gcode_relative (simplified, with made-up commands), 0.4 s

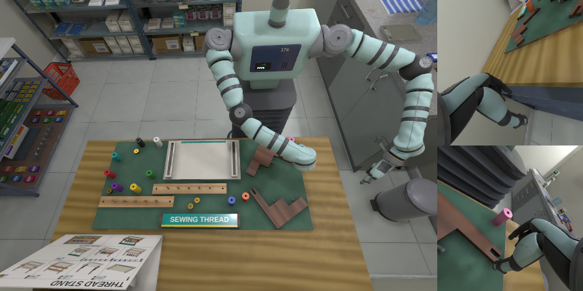R 393 116 63, 0 0 -100, -89 46 0, 34, tips 13 8 105, 12 71 106, 5 36 62. L 499 396 63, 0 -1 -100, -75 66 0, 34, tips 13 -8 105, 13 -71 106, 5 -37 62. Base. Camera 787 -196 913, -48 -5 -88, 0 100 -5

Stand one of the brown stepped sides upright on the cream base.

T1 G91 G1 X-0.1 Y-1.6 Z-0.5 A0.0 B0.0 C0.0 S33.9
T2 G91 G1 X0.0 Y0.0 Z0.0 A0.0 B0.0 C0.0 S33.2
